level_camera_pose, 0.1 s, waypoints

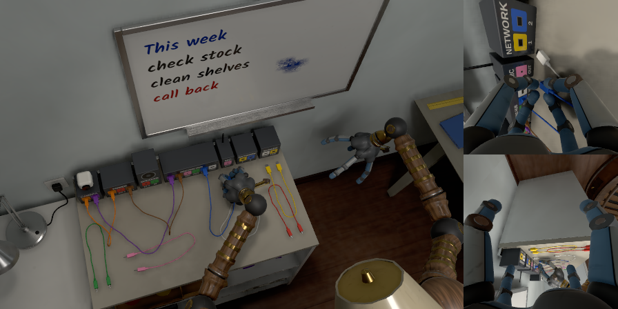R 532 1661 870, -50 86 -6, -52 -36 -77, 195, tips 0 -110 179, 109 0 179, 0 109 179, -109 0 179. L 63 1716 806, -31 67 68, 84 53 -13, 19, tips 0 22 178, 19 0 176, 0 -17 176, -23 -2 178. Base. Camera 1755, 4 88 47, 100 -4 0
R633915467450586494448464423195t500500500i500500500m500500500r500500500 L516929451469567568584553487019t500500500i500500500m500500500r500500500 B500500500

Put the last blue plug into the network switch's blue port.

R633915467450587495447465423195 L516925451468567567584553487015t500497499r505504498 B500499500
